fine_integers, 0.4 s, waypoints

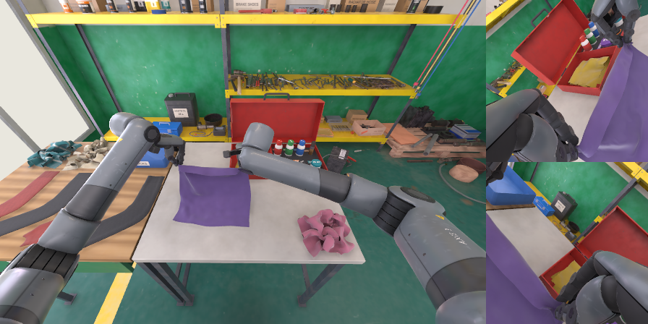R 635 1 988, 0 0 -100, 97 23 0, 0, tips 18 37 123, 24 51 125, 6 51 124, -14 43 56. L 645 243 1005, 0 1 -100, -81 58 1, 0, tips 15 -35 123, 24 -48 124, 6 -45 122, -14 -43 56. Base. Head 0 42. Camera 134 0 1462, 74 0 -67, 0 -100 0
63539,84,98848,-19422,-24660,-40,0,1754,3699,12330,2385,5141,12510,560,5055,12385,-1358,4304,5623,64474,24262,100502,-14297,27903,158,0,1515,-3501,12340,2359,-4847,12429,560,-4492,12244,-1353,-4258,5647,0,0,0,13,7341

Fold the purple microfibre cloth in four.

65773,88,96716,-19940,-24304,-82,0,2211,7148,10560,2186,3149,11587,560,3560,11418,-1337,4253,5634,66922,24350,98196,-14581,27682,71,4,2131,-7079,10603,2155,-2893,11503,560,-3229,11379,-1338,-4223,5676,-47,0,-1,-7,7337
